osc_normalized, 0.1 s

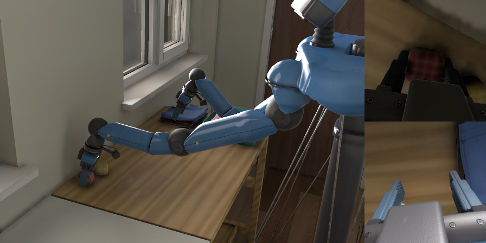R 676 -277 104, 40 1 -91, 10 -99 3, 77. L 774 316 21, 24 9 -97, 33 -94 0, 56. Base. Camera -154 1469 875, 39 -84 -39, -90 -43 4

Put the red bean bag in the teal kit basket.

[0.000, 0.000, 0.000, 0.000, 0.000, 0.000, -0.63, -0.007, -0.003, 0.043, 0.000, 0.000, 0.000, -0.13, 0.000, 0.000, 0.000]
